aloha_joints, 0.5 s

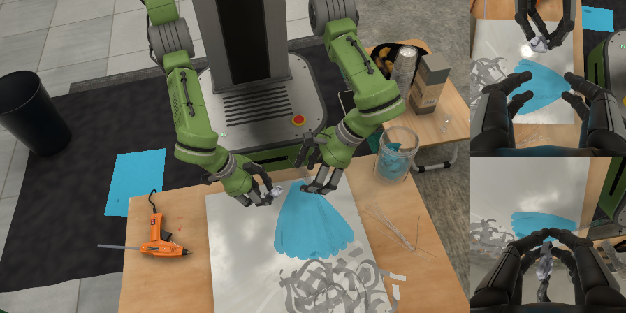R joints -7 4 21 67 59 -105 -129, 505 -38 134, 2 44 -90, -98 18 6, 0, tips 18 -3 148, 18 9 148, -18 12 146, -18 -13 146. L joints 2 8 11 78 73 -120 44, 500 75 171, 0 -53 -85, -100 0 0, 50, tips 18 33 147, 18 -33 147, -18 -33 147, -18 33 147. Torso joints 404. Camera 985 -40 949, -60 -5 -80, 12 98 -15
[0.026, 0.138, 0.199, 1.367, 1.282, -2.100, 0.766, 0.40, 0.018, 0.033, 0.147, 0.018, -0.033, 0.147, -0.018, -0.033, 0.147, -0.018, 0.033, 0.147, -0.115, 0.069, 0.366, 1.162, 1.036, -1.839, -2.256, 0.00, 0.018, -0.003, 0.148, 0.018, 0.009, 0.148, -0.018, 0.012, 0.146, -0.018, -0.013, 0.146, 0.404]

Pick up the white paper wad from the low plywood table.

[0.026, 0.138, 0.199, 1.367, 1.282, -2.100, 0.766, 0.40, 0.018, 0.034, 0.147, 0.018, -0.033, 0.147, -0.018, -0.033, 0.147, -0.018, 0.033, 0.147, -0.122, 0.082, 0.347, 1.159, 1.068, -1.851, -2.435, 0.00, 0.018, 0.002, 0.145, 0.018, 0.001, 0.145, -0.018, 0.009, 0.145, -0.018, -0.009, 0.145, 0.404]
